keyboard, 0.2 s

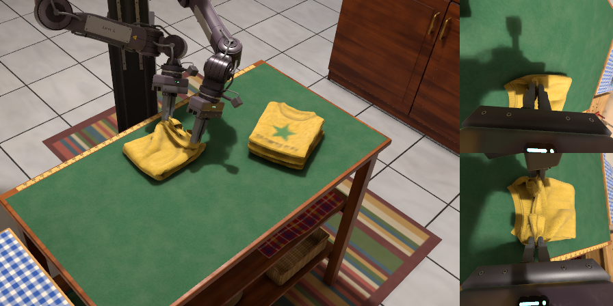R -129 1073 1274, -8 80 -60, -62 -51 -60, 6. L -38 1061 1167, -27 85 -45, -57 -52 -64, 6. Base. Camera 1121, 4 69 72, 100 -6 0

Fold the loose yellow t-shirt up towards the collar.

R> d4 w4 k1 j1 L> d1 w2 k1 j1 z2
